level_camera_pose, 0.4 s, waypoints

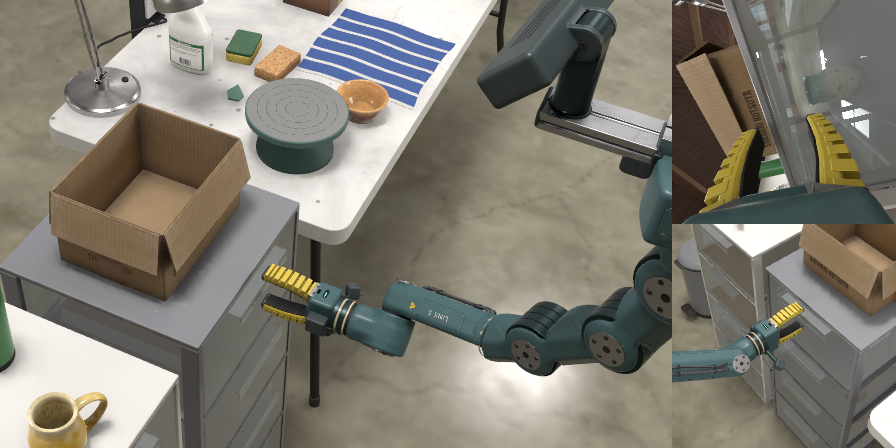R -17 1367 1219, -91 2 41, 1 100 -1, 56. Camera 1557, 5 70 71, 100 -8 0
R496842555409502541501600499056

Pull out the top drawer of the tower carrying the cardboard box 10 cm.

R492842557409502541502600499056
